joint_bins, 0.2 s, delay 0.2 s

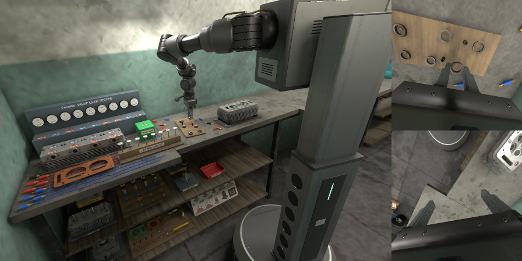R joints 123 35 -127 123 -62 14 -158, 450 -260 1102, 0 0 -100, 48 88 0, 110. L joints 84 40 -121 81 -55 0 48, 537 375 857, 0 0 -100, 100 8 0, 29. Torso joints 837. Base. Camera -598 596 1341, 87 -19 -45, -24 -97 -6

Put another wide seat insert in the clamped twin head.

128 128 128 128 128 128 128 255 136 120 132 148 122 121 157 53 128 128 128 128
